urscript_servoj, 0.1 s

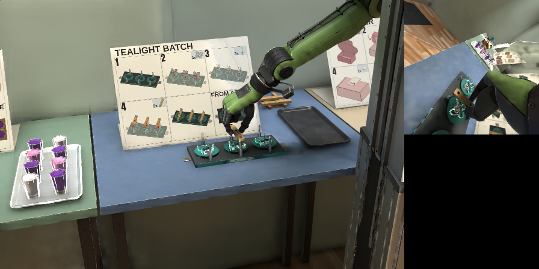R joints -45 28 107 -23 7, 223 -312 72, 7 -26 -96, 96 26 0, 5, tips 15 32 124, 16 61 125, 6 44 72, -10 40 64. Torso joints 915. Base. Camera 276 898 648, 3 -90 -44, -100 -2 -3
servoj([-0.7888, 0.4943, 1.8758, -0.4030, 0.1192])
rq_move(242)
set_thumb([0.015, 0.032, 0.124])
set_index([0.016, 0.061, 0.125])
set_middle([0.006, 0.044, 0.072])
set_ring([-0.010, 0.040, 0.064])
set_torso([0.915])
set_base([0.000, 0.000, 0.0000])

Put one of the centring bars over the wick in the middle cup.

servoj([-0.7875, 0.4923, 1.8702, -0.3955, 0.1161])
rq_move(250)
set_thumb([0.015, 0.034, 0.124])
set_index([0.016, 0.059, 0.125])
set_base([0.000, 0.000, 0.0001])
